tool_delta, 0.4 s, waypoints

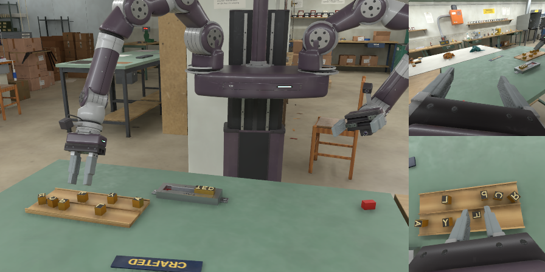R -328 395 849, -9 86 -50, -98 0 19, 32. L 411 279 928, -63 7 -77, -72 31 62, 94. Base. Camera 1312, 0 31 95, 100 0 0

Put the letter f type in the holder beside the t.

R486496526500500500500 L500500500 B500500500
